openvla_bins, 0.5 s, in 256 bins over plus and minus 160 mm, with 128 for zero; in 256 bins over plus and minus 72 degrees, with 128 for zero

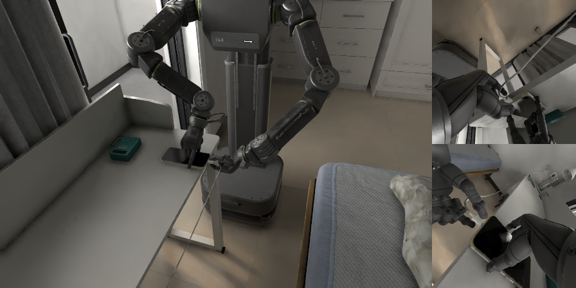R -78 49 1019, -11 75 65, -32 59 -74, 52, tips 13 -3 105, 14 85 105, 6 37 54, -8 35 49, -17 32 45. L -11 64 1001, -95 -15 27, -9 -70 -71, 13, tips 13 -22 104, 13 -57 106, 5 -37 62, -8 -33 55, -18 -33 50. Camera 1414, -6 -79 -61

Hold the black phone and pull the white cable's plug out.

128 128 128 128 128 128 117 128 128 128 128 128 128 128 128 128 128 128 128 128 128 128 128 128 128 128 128 128 17 128 125 128 129 133 128 128 128 128 128 128 128 128 128 128
